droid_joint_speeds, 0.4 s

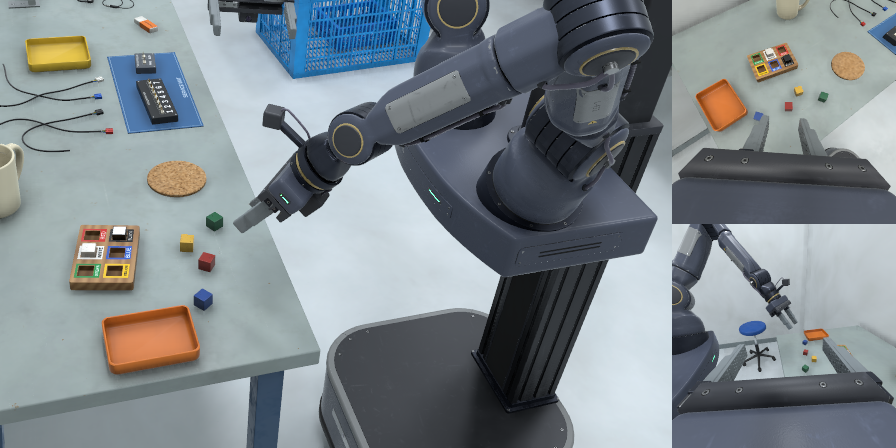R joints 22 26 -9 107 59 86 36, 423 -189 256, 15 98 -16, 99 -15 4, 110. L joints 22 30 28 118 115 -9 15, 506 131 138, 50 -37 -78, -64 -77 -5, 42. Torso joints 521. Camera 767 1019 880, -31 -71 -63, -94 32 10

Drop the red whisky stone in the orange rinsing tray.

[0.00, -0.01, 0.00, 0.00, 0.00, 0.00, 0.00, 0.00, -0.39, 0.53, -0.08, -0.58, 0.21, -0.65, 0.07, 0.62, -0.002]
